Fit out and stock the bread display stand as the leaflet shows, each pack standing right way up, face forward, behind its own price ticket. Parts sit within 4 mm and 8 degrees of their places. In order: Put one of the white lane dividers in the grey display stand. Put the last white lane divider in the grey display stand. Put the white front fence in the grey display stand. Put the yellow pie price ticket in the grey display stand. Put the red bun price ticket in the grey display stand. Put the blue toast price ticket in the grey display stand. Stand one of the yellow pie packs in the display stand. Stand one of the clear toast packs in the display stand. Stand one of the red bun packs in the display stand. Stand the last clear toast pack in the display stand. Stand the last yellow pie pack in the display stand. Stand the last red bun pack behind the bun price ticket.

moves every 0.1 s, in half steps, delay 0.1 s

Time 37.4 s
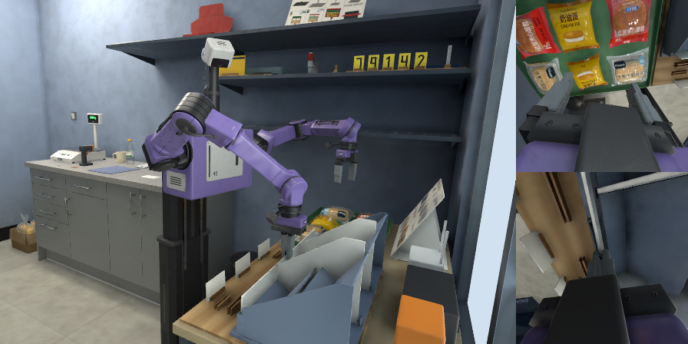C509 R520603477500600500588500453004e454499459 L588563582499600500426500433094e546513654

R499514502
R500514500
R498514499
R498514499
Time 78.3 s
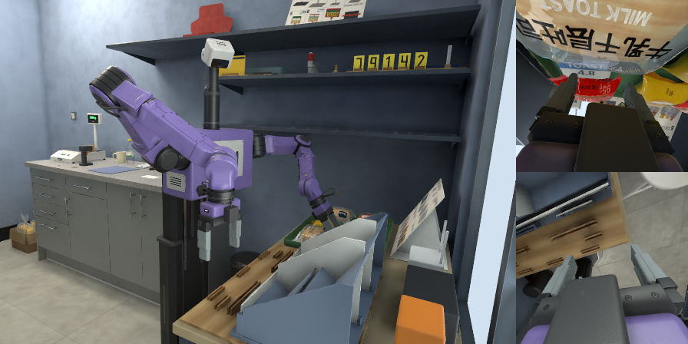C509 R474584440500600500438500421094e404485458 L581614564556578473544500590080e549534654

hold
hold
hold
hold
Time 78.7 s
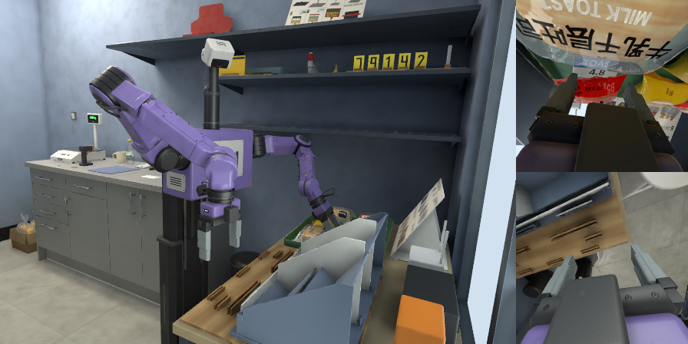C509 R474584440500600500438500421094e404485458 L581614564556578473544500590080e549534654

hold
hold
hold
hold
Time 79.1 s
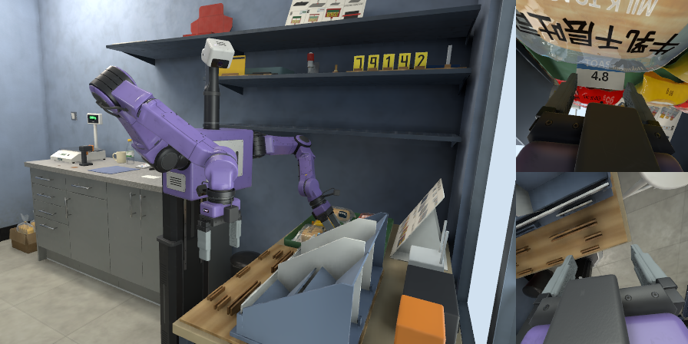C509 R474584440500600500438500421094e404485458 L581614564556578473544500590080e549534654

hold
hold
hold
hold
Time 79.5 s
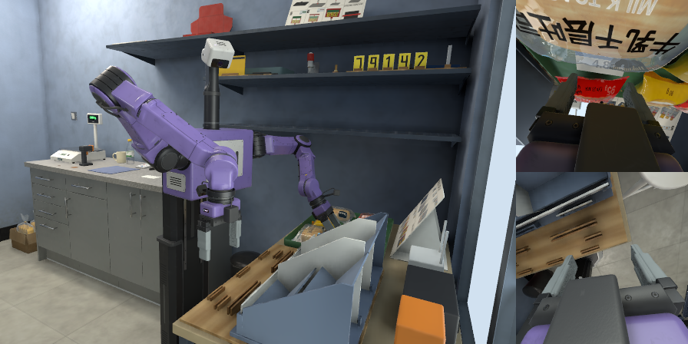C509 R474584440500600500438500421094e404485458 L581614564556578473544500590080e549534654

hold
hold
hold
hold
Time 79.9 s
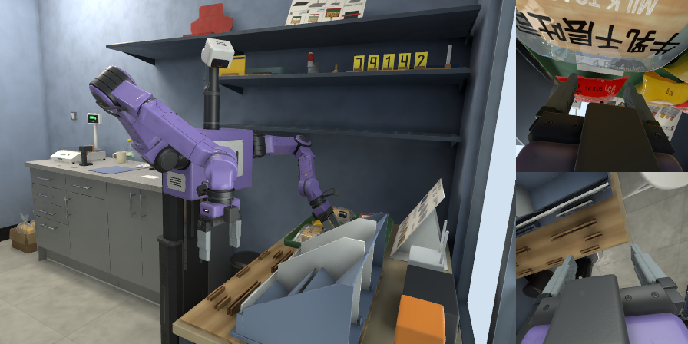C509 R474584440500600500438500421094e404485458 L581614564556578473544500590080e549534654

hold
L500500500500500500514
hold
hold
hold
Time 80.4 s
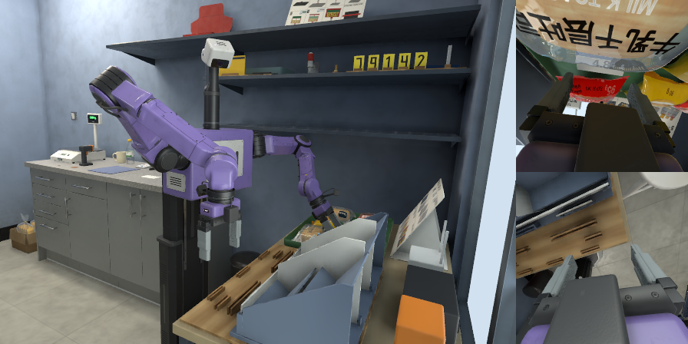C509 R474584440500600500438500421094e404485458 L581614564556578473544500590094e549534654

L500502500501500503500
L494512499504496509500
L489522499509494517500
L483532497512492523500
L483536497513492526500
